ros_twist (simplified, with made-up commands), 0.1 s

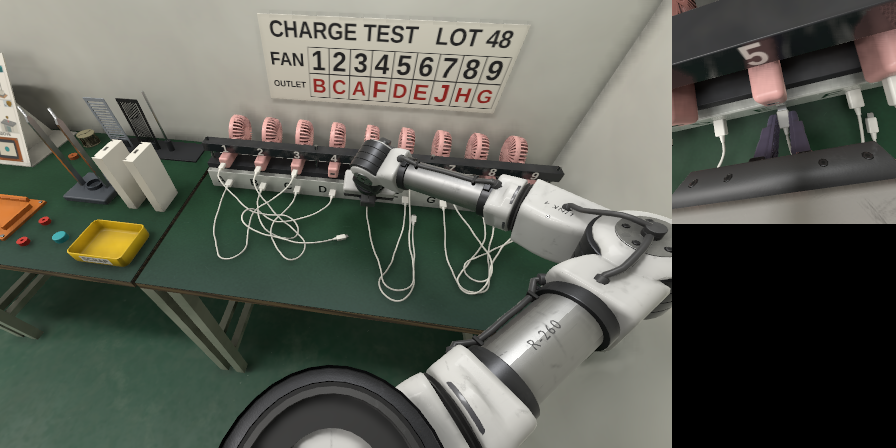R 793 -104 819, 50 -9 -86, -19 -98 -1, 15. Base. Camera 248 -3 1343, 66 -2 -75, -4 -100 0

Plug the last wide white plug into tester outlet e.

twist: {linear: {x: 0.037, y: -0.005, z: 0.002}, angular: {x: 0.00, y: 0.00, z: 0.00}}
gripper: {position: 0.000}
cmd_vel: {linear: {x: 0.000, y: 0.000}, angular: {z: 0.00}}
